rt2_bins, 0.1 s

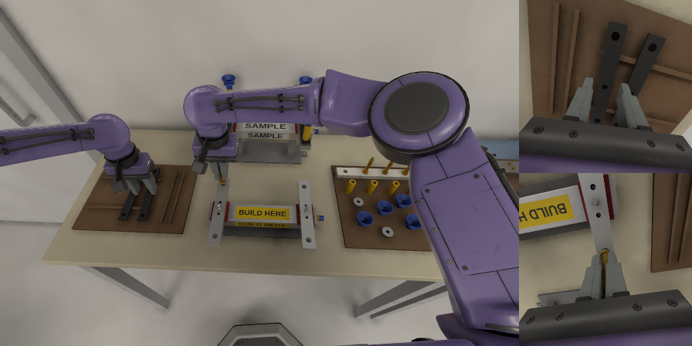R 511 74 965, 0 0 -100, 9 100 0, 9. L 518 294 902, 0 0 -100, 1 100 0, 37. Base. Camera 125 -4 1464, 61 -3 -79, -5 -100 0

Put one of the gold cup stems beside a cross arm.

0 128 128 126 128 128 128 255 128 128 128 128 128 128 156 128 128 128
